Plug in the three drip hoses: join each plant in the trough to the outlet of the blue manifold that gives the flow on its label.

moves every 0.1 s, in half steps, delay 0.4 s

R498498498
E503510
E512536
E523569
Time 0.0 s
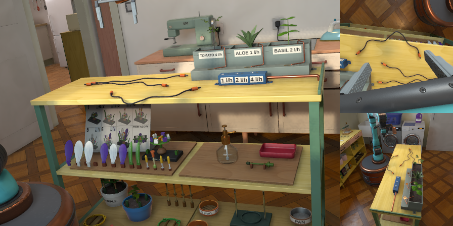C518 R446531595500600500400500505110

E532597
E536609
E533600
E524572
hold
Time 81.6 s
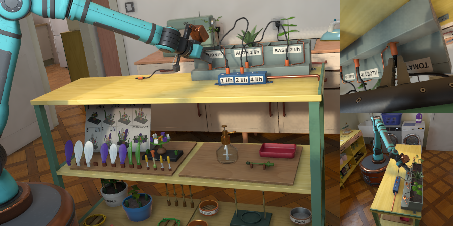C518 R527582642568553551439500580006

hold
hold
R503526502498500503500
R500516500499500502500
R498506499500500500500
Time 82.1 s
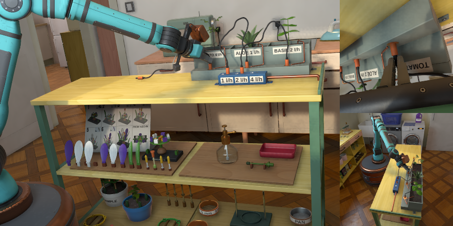C518 R527582642567554551439501580006

R497496498500500500500
R497494498
hold
hold
R497494498501500498518
hold
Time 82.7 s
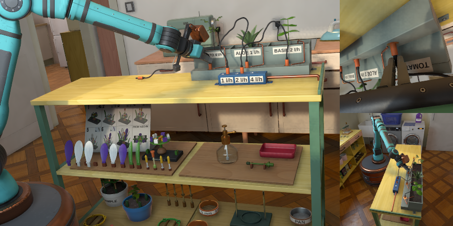C518 R527582642567553551439500580006

hold
hold
hold
hold
R495494496
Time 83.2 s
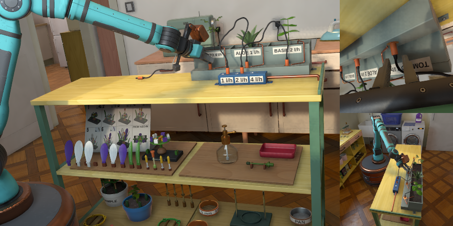C518 R527582642568553551439500580024

R486488489
R473480479
R457468467
R444460457
R432450448
R422444440498498503508
R409442441494492508500
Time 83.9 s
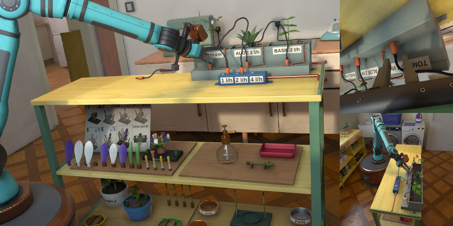C518 R525581641568553551439500579024

R400442443488486516500
R391444448477482525500
R383446450469478534500
R386452454463480539500
R396458456460484540500
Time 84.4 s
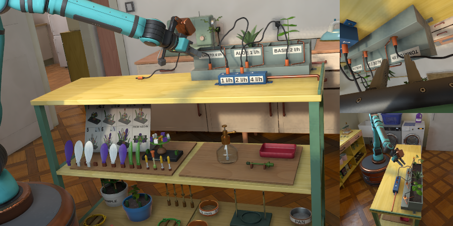C518 R514573632567553551439500579032

R421468464466490534500
R447476474476494524500
R469486485485498514500
R485492492493498507500
hold
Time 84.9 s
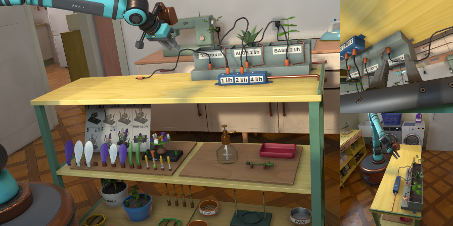C518 R490562622546575547428501570032

R497496497
hold
hold
R496500504500504503500
R491504511498508507500
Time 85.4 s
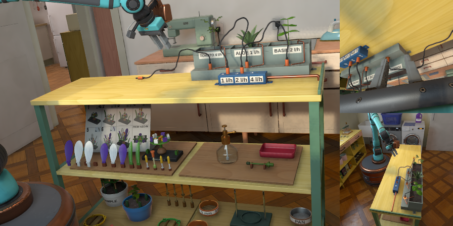C518 R483559619537585539426501568032

R480512532496516517500
R472520552495524527500
R461528569493534535500
R454534583491540541500
R448538592489546546500
R446540599488550549500
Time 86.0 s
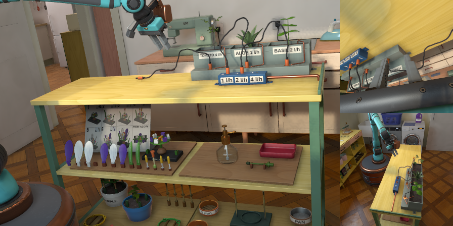C518 R482560621534586537429498570032

R444542602488552552500
R443542601488552552500
R443544602488552554500
R442542603489552553500
R442542605489552553500
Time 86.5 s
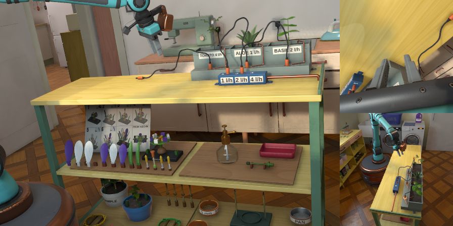C518 R475567635519595526450487585032

R442542604490550553500
R443544604488550553500
R444544601489550552500
R449544593490546547500
R455544579493540540500
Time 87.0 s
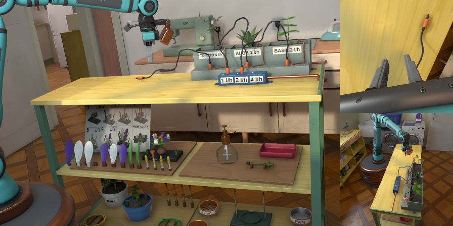C518 R463577658488598515493484599032

R463546559495530530500
R473546540498520521500
R484536521
R491524510500506506500
hold
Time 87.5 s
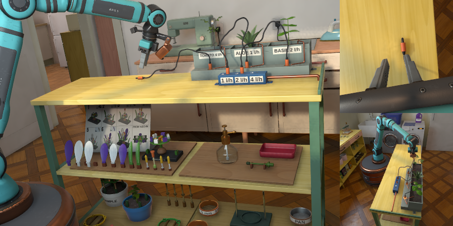C518 R452586678461591516530496595032

hold
hold
hold
R499504498500498500494
R497512499
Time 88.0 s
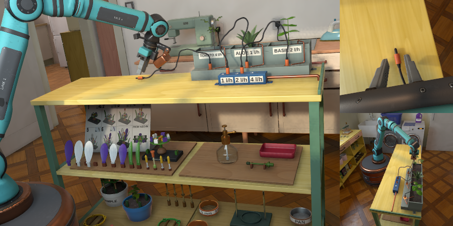C518 R449594684454587519539500592032

R497524499
R496530500
R496528500
R496520500
R497510499501500497500
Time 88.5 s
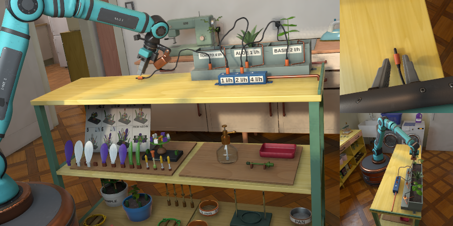C518 R449595684454587519538500592026

hold
hold
R499496498500500500474
hold
hold
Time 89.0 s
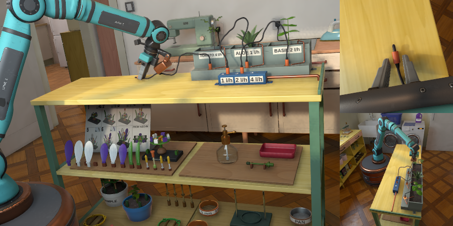C518 R449600684454587519538500592026

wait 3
R497492499
R497486499501498497500
R500470496503496492500
R506456489503490486500
R520446468506484478500
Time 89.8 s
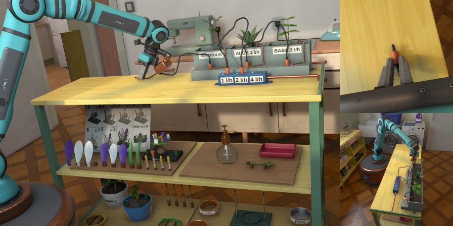C518 R449600684454587519538500592012

R536444448509476469500
R556450420515468459500
R571456400516462453500
R581462385517458448500
R586464379518454445500
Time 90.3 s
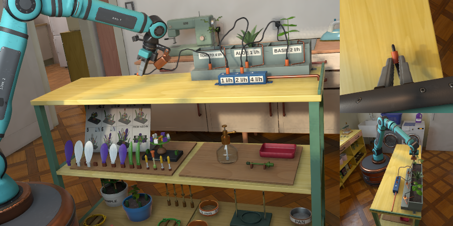C518 R450595683459589518534496594012

R589466376519454445500
R588466376519454445500
R588466375518454445500
R587466375519454444500
R590466374518454442500
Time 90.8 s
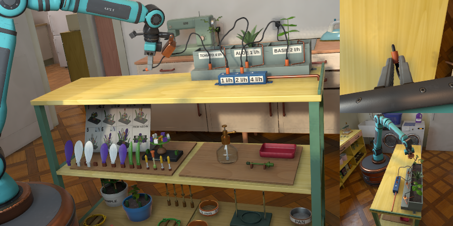C518 R464586664483596522505479598012

R590466375519456443500
R591468382517460447500
R593470393516464450500
R605474405517472454500
R619478415516480457500
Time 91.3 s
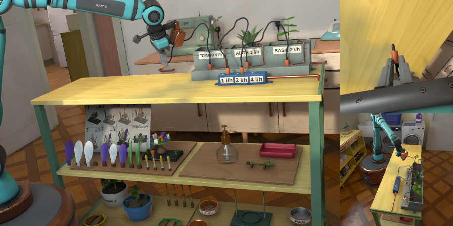C518 R482580639510594534464472589012

R633482427516490461500
R642486435516496463500
R647486440516500465500
R650486443516502466500
R650486442516502466500
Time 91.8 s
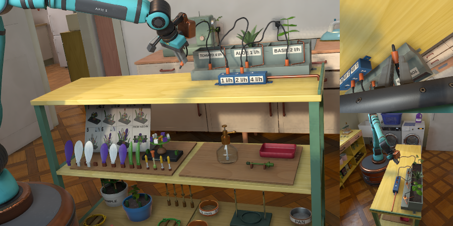C518 R502575619530582549436479574012

R651488443515502464500
R647490445515502465500
R641492451515500467500
R623502468514500469500
R603512485513498473500
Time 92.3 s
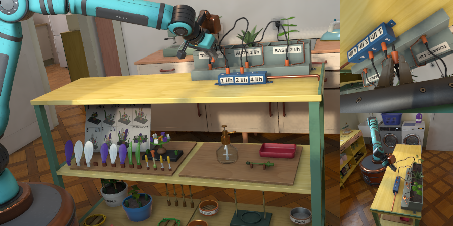C518 R531572607547567558431487571012

R576520504509496477500
R552524516506496483500
R531520518505496487500
R517514515
hold
